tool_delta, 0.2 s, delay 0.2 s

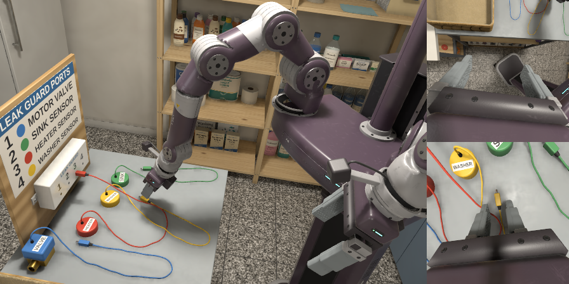R -127 769 790, -37 90 21, 48 0 88, 32. L 212 420 351, -40 90 18, 28 -6 96, 94. Base. Camera 832, 6 58 81, 100 -10 0

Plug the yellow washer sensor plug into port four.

R498499529501499500500 L500500500 B500500500
